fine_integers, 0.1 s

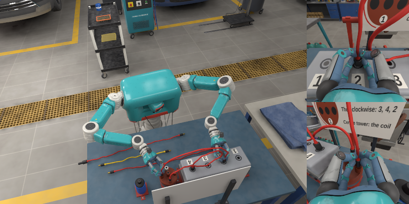R 673 -118 163, 92 36 -16, 15 -70 -70, 10, tips 0 -9 120, 10 0 120, 0 15 122, -14 0 122. L 705 233 165, 96 -7 -26, 14 -72 68, 15, tips 0 9 120, 9 0 119, 0 -19 123, -19 0 123. Base. Camera 1148 -230 1213, -68 15 -72, 28 96 -6
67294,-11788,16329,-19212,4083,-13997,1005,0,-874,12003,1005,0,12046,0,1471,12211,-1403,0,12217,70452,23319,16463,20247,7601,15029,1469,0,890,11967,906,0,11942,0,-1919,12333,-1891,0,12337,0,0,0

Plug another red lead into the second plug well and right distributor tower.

67369,-11788,14340,-19502,4197,-13733,0,0,2410,8718,-3177,0,6660,0,-3104,6440,3163,0,6444,70501,23332,16479,20265,7604,15021,20,0,-2283,8792,-3073,0,6958,0,3072,6346,3096,0,6353,-2,0,0
